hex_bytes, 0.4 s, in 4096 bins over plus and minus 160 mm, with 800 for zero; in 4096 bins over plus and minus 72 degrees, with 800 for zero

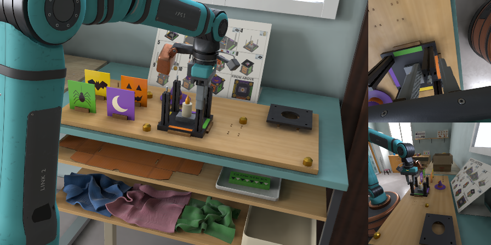R 81 484 1124, 0 100 0, -28 0 -96, 30. Camera 607, 3 44 90, 100 -7 0

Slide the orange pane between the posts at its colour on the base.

5C46F555D800800800B93
